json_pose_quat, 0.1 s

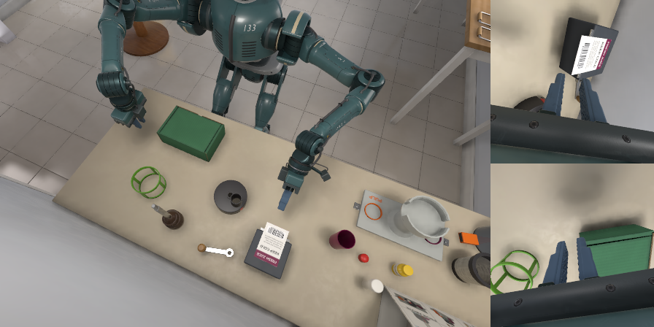R 564 -165 938, -6 -13 -99, -100 -6 7, 14. L 625 396 909, 72 0 -70, 70 1 72, 22. Base. Camera 839 353 1612, -38 -16 -91, -40 91 1
{"right": {"position": [0.564, -0.165, 0.938], "rotation": [0.068, 0.728, -0.682, 0.020], "gripper": 0.014}, "left": {"position": [0.625, 0.396, 0.909], "rotation": [0.276, 0.649, 0.654, 0.273], "gripper": 0.022}, "base": [0.000, 0.000, 0.000]}

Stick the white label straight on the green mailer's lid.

{"right": {"position": [0.563, -0.165, 0.938]}, "base": [0.032, 0.011, 0.001]}
